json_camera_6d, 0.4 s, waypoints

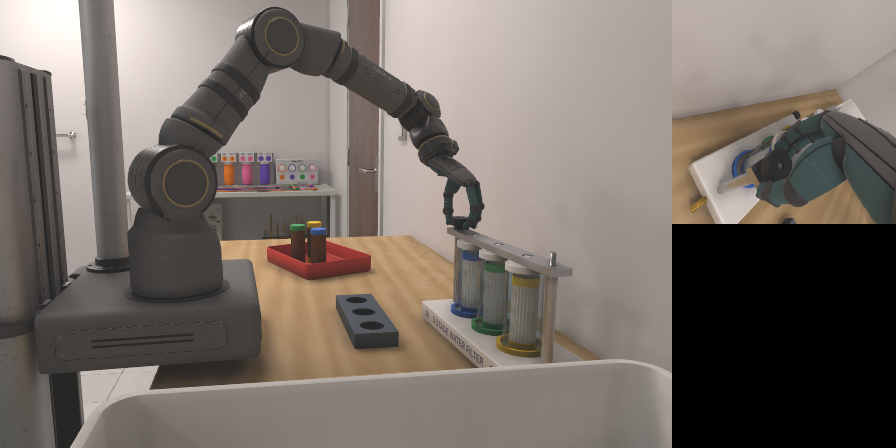R 217 -6 953, 0 99 16, 51 14 -85, 37, tips 12 14 105, 20 63 106, 5 63 106. Base. Camera 328, 0 -99 -16
{"arm": {"position": [0.217, -0.006, 0.953], "rotation": [0.863, -0.081, 0.499, 0.506, 0.139, -0.851], "gripper": 0.037, "thumb": [0.012, 0.014, 0.105], "index": [0.020, 0.063, 0.106], "middle": [0.005, 0.063, 0.106]}, "base": [0.000, 0.000, 0.000]}

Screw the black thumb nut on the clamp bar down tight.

{"arm": {"position": [0.218, -0.006, 0.954], "rotation": [0.112, -0.158, 0.981, 0.994, 0.020, -0.110], "gripper": 0.038, "thumb": [0.013, 0.014, 0.105], "index": [0.020, 0.065, 0.106], "middle": [0.006, 0.065, 0.105]}, "base": [0.000, 0.000, 0.000]}
